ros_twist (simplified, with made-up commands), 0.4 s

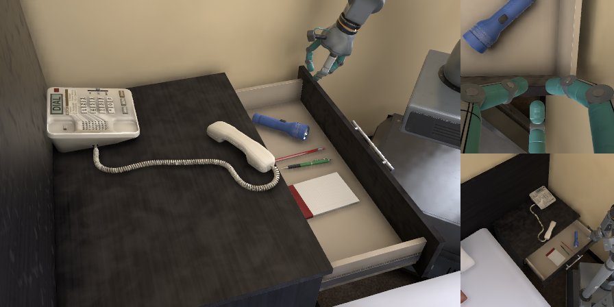R 436 72 149, 35 7 -94, 30 -95 4, 24, tips 0 -21 145, 17 10 144, -17 10 144. Camera 164 1121 815, 34 -65 -68, -89 -46 1

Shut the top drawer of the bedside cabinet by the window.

twist: {linear: {x: -0.044, y: -0.090, z: -0.073}, angular: {x: 0.14, y: 0.32, z: -0.04}}
gripper: {position: 0.035}
thumb: {thumb_x: 0.000, thumb_y: -0.010, thumb_z: 0.003}
index: {index_x: 0.013, index_y: 0.007, index_z: 0.006}
middle: {middle_x: -0.011, middle_y: 0.005, middle_z: 0.006}
